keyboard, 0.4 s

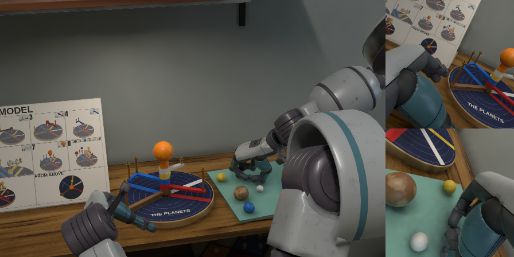R 161 745 1293, 4 97 25, -90 -7 43, 0, tips 25 42 133, 27 70 134, 8 50 80. L -164 654 978, 52 61 60, 72 5 -69, 119, tips 21 14 152, 30 -130 154, 6 -130 155. Base. Camera 757, -1 40 92, 100 2 0

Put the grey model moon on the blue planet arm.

R> d5 w8
